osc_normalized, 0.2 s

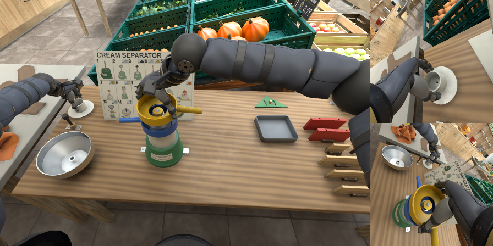R 477 151 1037, 0 0 -100, 44 90 0, 96, tips 15 -19 120, 21 111 120, 5 109 124, -12 105 122, -28 104 102. L 646 612 827, 0 0 -100, -91 -41 0, 67, tips 15 -5 125, 24 -87 125, 6 -87 125, -10 -40 66, -21 -40 59. Base. Head 9 50. Camera 127 12 1406, 63 10 -77, 15 -99 0

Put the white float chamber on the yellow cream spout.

[-0.003, 0.001, -0.086, 0.000, 0.000, 0.000, -0.99, 0.000, 0.000, 0.000, 0.000, 0.000, 0.000, 0.000, 0.000, 0.000, 0.000, 0.000, 0.000, 0.000, 0.000, 0.000, 0.000, -0.004, -0.004, 0.000, 0.000, 0.000, -0.23, 0.000, -0.016, 0.000, 0.000, 0.021, 0.000, -0.001, 0.021, 0.000, 0.000, 0.000, 0.000, 0.000, 0.000, 0.000, 0.000, 0.000, 0.000, 0.000, 0.000]
